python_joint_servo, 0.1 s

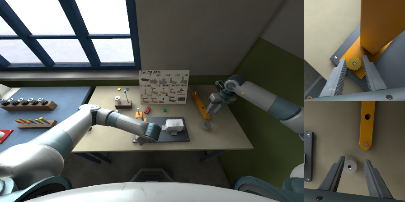R joints 47 62 -53 108 -109 93 38, 532 -421 141, 0 0 -100, 2 -100 0, 46. L joints 55 15 -102 122 41 -114 -24, 399 76 36, 28 31 -91, 75 -66 0, 38. Torso joints 824. Base. Head 0 50. Camera 132 -2 736, 64 0 -77, 0 -100 0
right.servo_j([0.822, 1.083, -0.928, 1.879, -1.898, 1.629, 0.659])
right.gripper.move(0.046)
left.servo_j([0.968, 0.270, -1.778, 2.127, 0.711, -1.986, -0.418])
left.gripper.move(0.038)
torso.move(0.824)
base.move(0.000, 0.000, 0.000)
head.move(0.001, 0.871)

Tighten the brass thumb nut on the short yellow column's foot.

right.servo_j([0.822, 1.083, -0.928, 1.881, -1.897, 1.630, 0.660])
left.servo_j([1.018, 0.225, -1.746, 1.991, 0.962, -1.969, 0.023])
head.move(0.000, 0.871)
